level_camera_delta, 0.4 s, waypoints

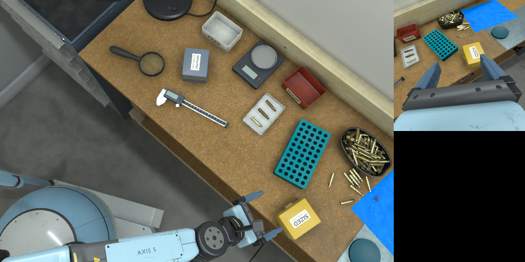R 195 934 10, 76 57 31, 42 -6 -91, 94. Camera 1110, 1 97 25, 100 -1 0

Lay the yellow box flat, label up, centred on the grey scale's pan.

R589582464499485517500
